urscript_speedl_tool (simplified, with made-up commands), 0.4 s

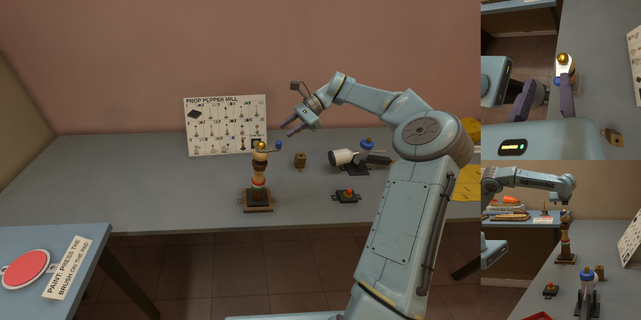R 140 378 600, -82 53 -24, -28 0 96, 40. Camera 738, 0 66 75, 100 0 0

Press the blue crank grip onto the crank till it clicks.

speedl(in_tool([0.001, -0.001, -0.004, 0.00, -0.03, 0.01]), a=5)
rq_move(112)
